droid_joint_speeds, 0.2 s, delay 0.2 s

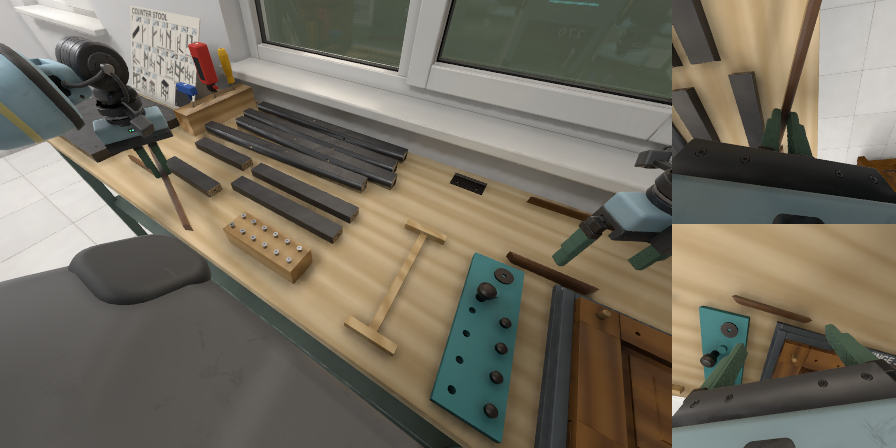R joints 123 27 -89 72 92 -93 15, 619 -178 98, 0 0 -100, 51 -86 0, 110. L joints 129 99 -92 96 -91 96 -112, 356 629 94, 0 0 -100, -94 34 0, 11. Torso joints 360. Base. Head 34 49. Camera 195 44 438, 55 37 -75, 57 -82 0

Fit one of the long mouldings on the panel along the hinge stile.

[0.00, 0.00, 0.00, 0.00, 0.00, 0.00, 0.00, 0.00, 0.12, -0.14, 0.06, 0.53, 0.18, 0.15, 0.01, 1.00, 0.002, 0.000, 0.000, 0.00, 0.00, 0.00]
